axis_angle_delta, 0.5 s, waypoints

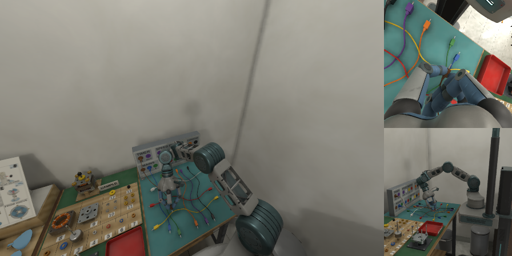R 406 77 74, -47 12 -87, 25 97 0, 6, tips 0 -15 157, -22 0 94, 0 11 158, 18 0 123. Base. Camera 22 126 762, 79 -35 -51, -41 -91 0

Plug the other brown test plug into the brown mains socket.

position: 1.4 1.9 0.8; rotation: 0.02 0.02 -1.00 36.5; gripper: 0.0; thumb: 0.0 0.9 -0.5; index: -0.2 0.0 0.4; middle: 0.0 -1.5 -0.8; ring: 0.7 0.0 -1.2
